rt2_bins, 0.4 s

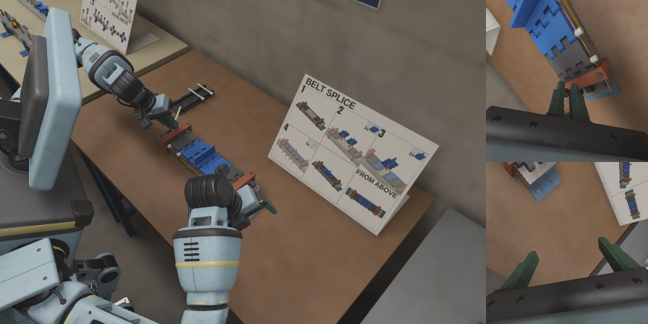R 532 -294 1040, 49 -4 -87, 86 -16 49, 100. L 503 163 995, 48 -7 -87, -71 56 -43, 9. Base. Camera 292 -673 1789, 32 56 -76, 87 -49 0

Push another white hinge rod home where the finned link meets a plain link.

0 128 128 128 128 128 128 24 74 58 118 122 126 55 255 128 128 128
